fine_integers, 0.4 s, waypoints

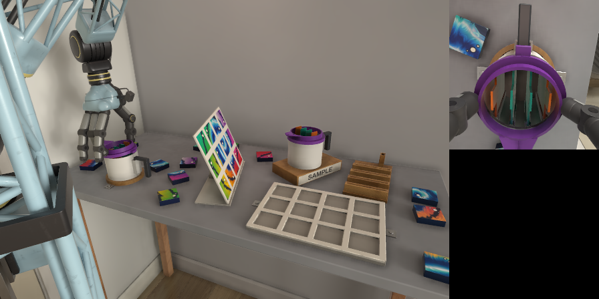R 421 -257 116, -6 -4 -100, -63 78 1, 84, tips 0 -59 176, 30 95 176, 0 48 178, -30 95 176. Base. Camera -460 -209 420, 84 -38 -39, -43 -90 -5
42082,-25675,11606,10262,-28905,302,8430,0,-5923,17589,3034,9512,17608,0,4837,17793,-3034,9522,17558,0,0,0

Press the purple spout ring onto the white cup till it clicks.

41815,-25907,11186,10322,-29081,208,6924,0,-4075,17485,3034,9487,17619,0,2243,17304,-3034,9527,17553,5,-1,6
